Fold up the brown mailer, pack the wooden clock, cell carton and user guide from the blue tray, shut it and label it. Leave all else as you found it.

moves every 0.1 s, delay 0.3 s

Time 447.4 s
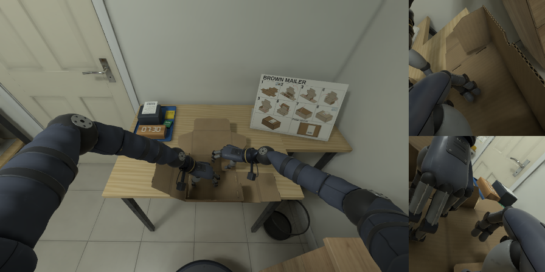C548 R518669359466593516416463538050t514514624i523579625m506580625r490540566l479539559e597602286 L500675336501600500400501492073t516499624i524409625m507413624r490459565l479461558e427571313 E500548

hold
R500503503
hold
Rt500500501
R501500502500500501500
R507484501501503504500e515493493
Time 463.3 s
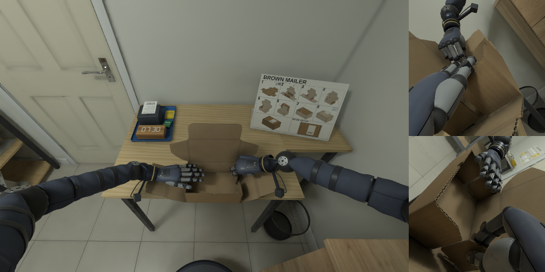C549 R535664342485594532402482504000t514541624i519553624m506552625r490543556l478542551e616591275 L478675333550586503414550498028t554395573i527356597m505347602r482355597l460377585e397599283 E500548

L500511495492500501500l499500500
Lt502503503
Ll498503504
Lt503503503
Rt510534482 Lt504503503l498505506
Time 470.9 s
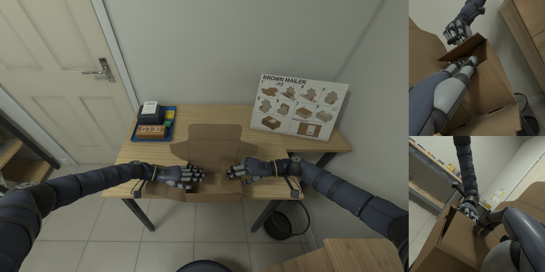C549 R531655330438579503421438504070t515505625i523590625m506589625r490540566l478539560e612602267 L478675332551586493414551492030t557397574i527356597m505347602r482355597l460376585e399599286 E500548

R494509502499500480500t500504500i500500499m500499499 Lt495499502l498507507
R495510502498500480500t500506500i500501500m500500499r500500499l501500499e502480519 Lt500501502
R497510502498500481500t500510500i500499500m500498499r500500498l501501498e499480521 Lt500501502l498504503
R498509502499500481500i500498500 Lt499501502l498503503
R497510502499500481500t501507500i500497500m500496500r500500498
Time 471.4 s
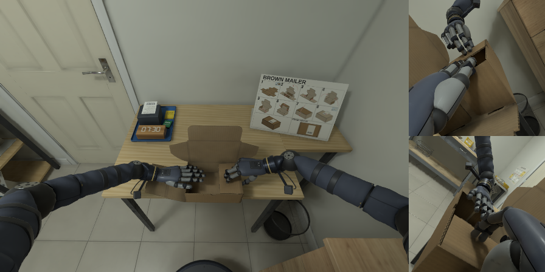C548 R530659330466594502406466505056t515509625i523579625m506580625r490540566l479539559e614594274 L479675331551586493414551492029t552395575i527356597m505347602r482355597l460378587e399599286 E500548

R498509502499500480500t501507500i500496500m500495500 Ll499503504
R499509502498500480500t501507499 Ll499503504
R499509502498500481500t500507499i500496500m500496500
R500510501499500481500t500507499i500497500m500496500 Ll499503504
R500509501499500480500t500507500i500496500m500496500 Ll499503504
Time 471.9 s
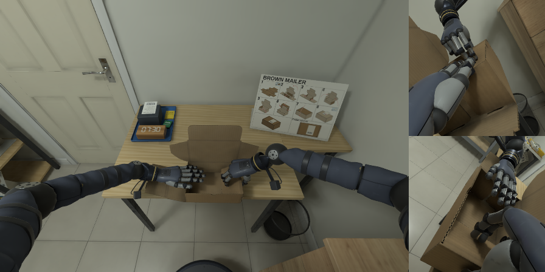C548 R531664331501600500400501505044t515516625i524574625m506575625r490540564l479540557e610586286 L479676331551586493414551492029t552395575i527356597m505347602r482355597l460376584e399599286 E500548

R501507502499500480500t500507500i500496500m500495500l500500499
R501504503499501487500t501508499i500495499m500495499r500501499 Lt500500501l499505505
Rt500510498i500495499m500495499r500501498l500500499
R500501502500500499500t500511498i499495499m499494499r500501498l500500498 Lt499500501
R499501502t500510498i499495499r500500497 Lt498501502l498505505
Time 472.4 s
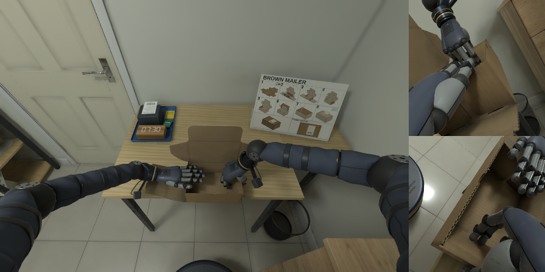C548 R532667330533595498406533505033t515521624i524569625m507570625r490540563l479540557e602583295 L479676331551586494414551492029t552395574i527356597m505347602r482355597l460375583e399599286 E500548

Rr500500497l500501498 Ll498506506
Rt500505500i500499500m500498500l501501498 Lt499502503l498505505
Rt500502500i501501500m500499500r500501497l500501498
Rt500503500r500501499
Rt501517496i499494499m500493498l500500501
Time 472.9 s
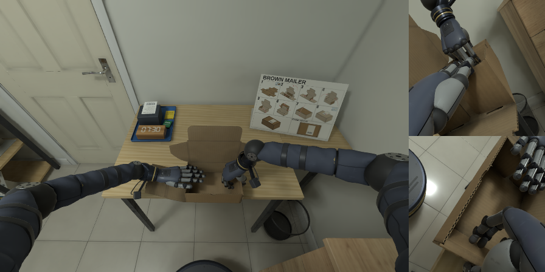C548 R533667330533594499406534505027t515524624i523565624m506567624r490541559l479541554e601583295 L478676331551586493414551492028t551395573i527356597m505347602r482355597l460379586e399599286 E500548

R498501502499500499500t501518496i499493499r500500501e498497503
R499502502499500493500t501520495i499492498m500491497e490497509 Ll499503504
R498504502499500486500t501520495i499493498m500491497
R499505501499500484500t500521494i499492498m500490497
R501505501499500484500t500524493 Lt500501503
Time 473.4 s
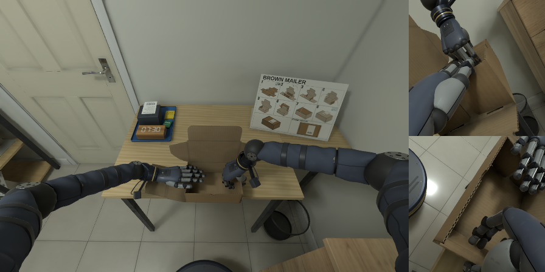C548 R532667331537593498407537505024t515526624i523563624m506566624r490542559l478541554e600582297 L478676331551586493414551492028t551395574i527356597m505347602r482355597l460378586e398599286 E500548

R503505500501498487500t501527492
R505505499505496491500t501530491i499490497 Lt499501502
R505504499508494495500t503529492i499489497m499488497l500500499 Lt498501502
R504502499510494498500i498488496m499487495
R502501498510494502500i498488496m499488495e512496494 Lt499501502l499504504
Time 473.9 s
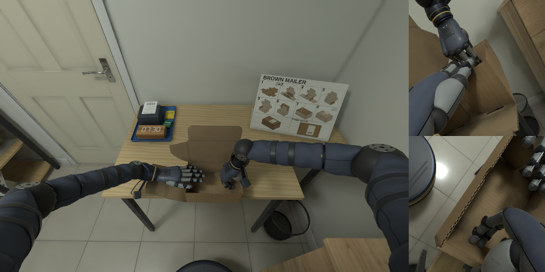C548 R534666330549587503413549505024t514525623i523563624m507565624r490542559l478541554e596582300 L479676331551586493414551492029t552395575i527356597m505347602r482355597l460377585e399599286 E500548

R500500498510495507500t503519493i498488496m499491496r500500499
R500499498511495509500t504520493i498487496m499490497
R500499499511495510500t504522492i498486496m500490497
R500500499511496510500t504524490i498485494m500490496
R500500499511497510500t505527489i498484494m500488495l501500499
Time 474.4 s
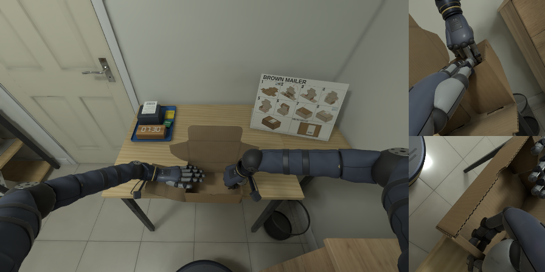C549 R535666330540589524408539505007t514535622i523557623m505557622r490542559l478541553e605580294 L479675331551586493414551492028t551395574i527356597m505347602r482355597l460378586e399599285 E500548

R500499500508498511500t505528488i497483493m499487495
R500499500504499511500t505530487i497482493m499487494r500501499
R500499502501499507500t506532485i497481491m499485492
R499501502500500503500t506533484i496480491
R499501502 Ll499503503
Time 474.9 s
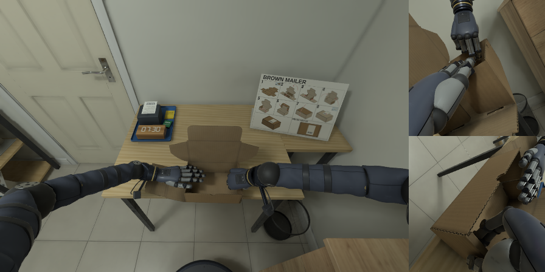C548 R535665330520589540402520506004t514536623i523556624m506555624r490542558l479541552e614582284 L478675331551586493414551492028t551395574i527356597m505347602r482355597l460378586e398599286 E500548

R499500503500500500500t508535482i499480490m502484491r499500499l500501499
hold
Rt507537480i495479489 Ll499502503
Rt507537481i497481491
R500502501500500504500t505530486i498485493m500488493r500501499
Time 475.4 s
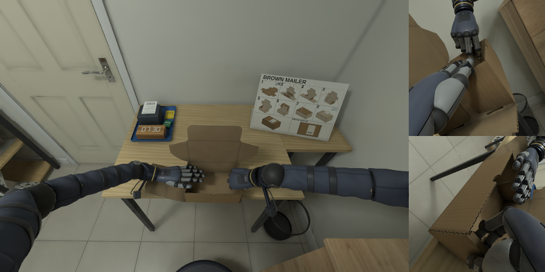C549 R535665330518590540402517505004t514536623i522555624m505554623r490542557l478542552e615582283 L478675331551586493414551492028t551395574i527356597m505347602r482355597l460378586e399599286 E500548

R501502501500500510500t504522491i498489495m500492495l500500499 Ll498504505
R502502501500500514500t503515495i499492496m500495497 Ll498504504
R503502501500500514500t502511497i500494498m499496498 Ll498505506
R502502501501500514500t502508498i500495498m500496498 Ll498507507
R502503502500500514500t502506499i499496499m500496499 Ll498507508
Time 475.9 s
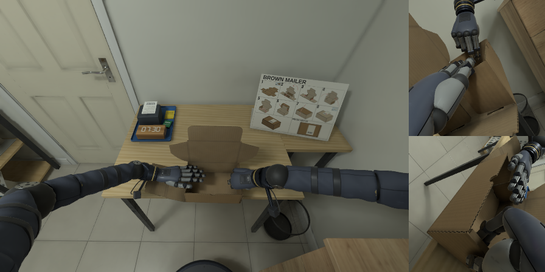C548 R535665330506591540400505505004t515536623i522555625m506555624r490543556l478542551e618581280 L478675331551586493414551492029t551395575i527356597m505347602r482355597l460375583e398599286 E500548

R501506502498500510500t502505499i499495498m500497498 Ll498505505
R501509503496500504500t503504499 Lt500501501l498503503
R499512502494499501500i499496499m500498499 Ll498507507
R501513503493499500500i500498499l500500501 Ll498507507
R501513503493499499500m500499500r500499501 Ll497504503
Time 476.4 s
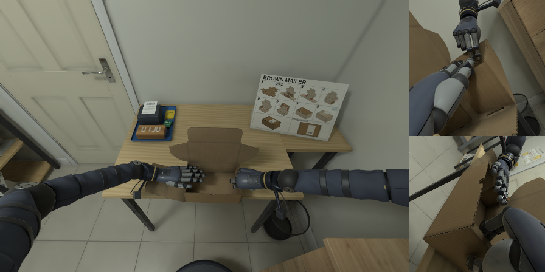C548 R535666330488591539401485505006t514534624i523554624m506556624r490543556l478542551e618574284 L478675332551586494414551493029t550395575i527356597m505347602r482355597l461377585e398599286 E500548

R502514503493500499500i500499500 Lt501500500l497503502
R503518504492500499500t501506499i500501501l501499501 Lt503500500l497502501
R503520505491500499500r500499503 Lt502500500
R504521505m500500501l501499502 Lt501500500l498502501
hold
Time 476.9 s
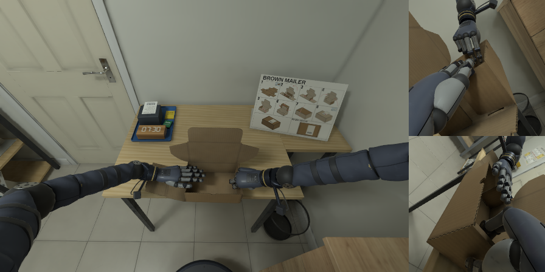C548 R535668331486594532401484505007t514532624i523553624m506555624r490543555l478542551e611566295 L478675332551586495414551493029t550395575i527356597m505347602r482355597l460378587e398599287 E500548

Ll499503501
Rr500499504
Ll500505503
hold
Ll500501501
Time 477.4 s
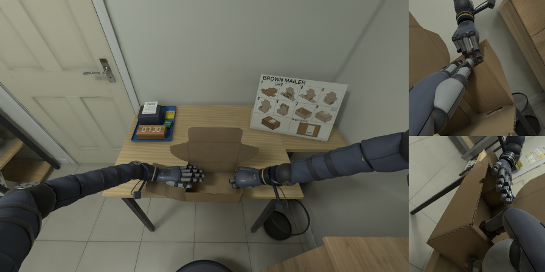C548 R534668331486595529401485504009t514531625i523554625m506555625r490543554l478541553e607562299 L478676332551586493414550492027t550394573i527356597m505347602r482355597l459379586e399600287 E500548

Lt501502503
hold
Lt501503504
Ll500500501
Ll500501502
Lt501503504l500501501
Lt501502504l500502503
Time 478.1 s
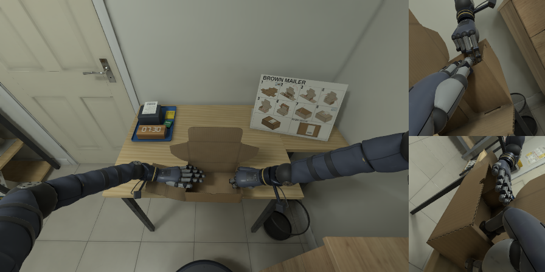C548 R535668331486595529401485504008t514531625i523554625m506555625r490543555l478541553e607562299 L478676332551586492414550491027t550394573i527356597m505347602r482355597l460379586e400600287 E500548

Ll499501501
Ll499501502
Lt500503503
Lt500503503
Lt500502503
hold
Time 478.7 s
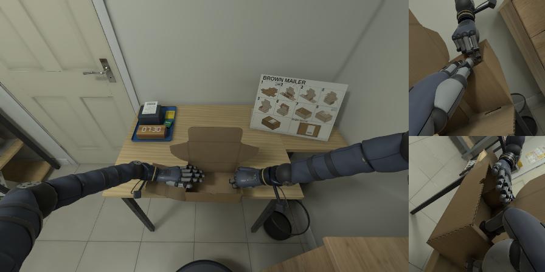C548 R535668331486595529401485504008t514531625i523554625m506555625r490543555l478541553e607562299 L479676332551586492414550491028t551394574i527356597m505347602r482355597l460378585e400599288 E500548

hold
hold
Ll499502503
hold
hold
Ll499503503
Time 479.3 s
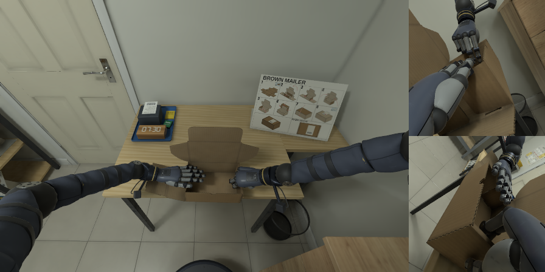C548 R535668331486595529401485504008t514531625i523554625m506555625r490543555l478541553e607562299 L479676332551586492414550491028t550395575i527356597m505347602r482355597l460377585e399599288 E500548

Ll499502503
Ll499502503
Lt501501502l500503503
Ll500503503
Lt501501501l500504505
Ll499504505
Lt501501500l499503503
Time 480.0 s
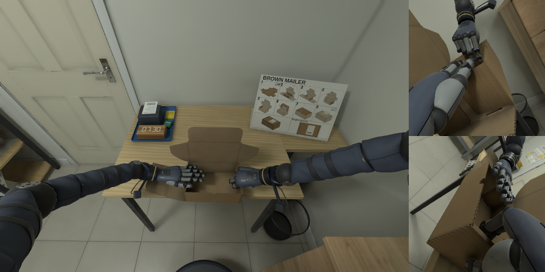C548 R535668331486595529401485504008t514531625i523554625m506555625r490543555l478541553e607562299 L479675332551586493414551492029t551395576i527356597m505347602r482355597l460376584e399599287 E500548

Lt501500500l499504504
Lt502501500l499504504
Ll499504503
Ll498504504
Lt499499500l498503503
Ll498504503
R504516504494501496500t502504499i501504500m500504500r500499505l501500501 L499511501t498499500l499503502
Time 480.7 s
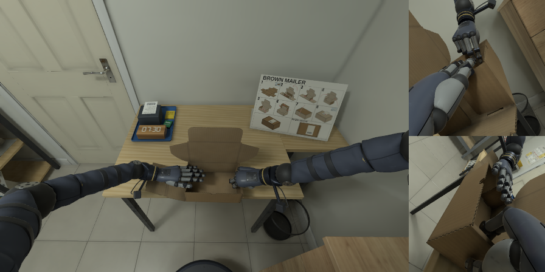C548 R535668331486595529401485504008t514531625i523554625m506555625r490543555l478541553e607562299 L479675333551586494414551492029t551395575i527356597m505347602r482355597l460377585e399599287 E500548

R503509504494503492500t501494500i501514501m500514501 L499508501t500500499l499504503
R502502504495504491500t501485500i501521501m500522501r500498509l501499506 L499506501t499500500l499503502
R501495502495503491500t500483500i500521500m500520500r500498506 L500503500t505501500l499502500
R498493500496503490500m500512500r500499505e500498500 L498488499l498501499
R494492501496504490500r500500503e498502501 L495469500t504501500l498500498
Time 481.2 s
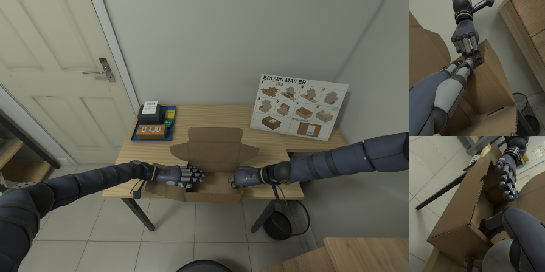C548 R535667331494596527401492507019t515529624i524562625m506563625r490542557l478540554e608562297 L478674331551586494414550492028t550394574i527356597m505347602r482355597l460377586e398599286 E500548

R494494501496504491500 L484461501l500498496
R495494500496504491500r500500502 L470466500l501497497
R495498501494504491500e488499510 L464468500500500502500t501500500
R494503503491505491500r500499501e482500514 L466466500502500505500l500498497
R494507504488505491500e479503515 L473461499505501509500l500498497
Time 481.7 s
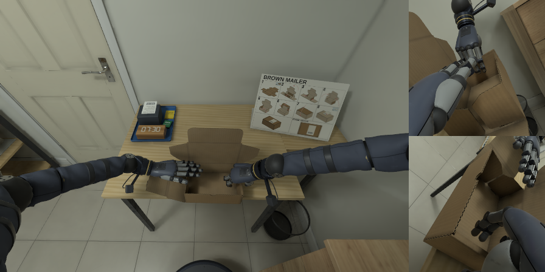C549 R534664330514597519402511514050t515514624i524580625m506579625r490541565l479539559e608563296 L471661330550586491413549491029t555396575i527356597m505347602r482355597l460379588e388588283 E500548

R494508503487505491500e478506514 L478458499507501512500t498499500
R495513501491503493500 L474466499506500510500t499500500
R497518500496502497500 L464480499504500505500l499498497
R499521500498501499500 L456496499503500499500
R500518501 L453508500501500495500
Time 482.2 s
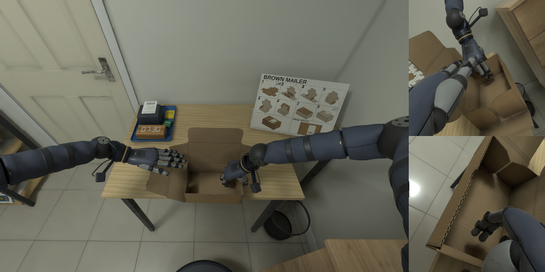C549 R532667330530595499406529518050t515514624i524580625m506579625r490540566l479539559e597565303 L455641330535594500407535494029t555396574i527356597m505347602r482355597l461378587e374569276 E500548

R500516500 L452516501500500494500
R501516500 L452516502500500494500l500498497
R502517499i500502501 L467512502500500495500
Rt501505501i500504502 L486507503
R504516499t502507501i500505502m500503501
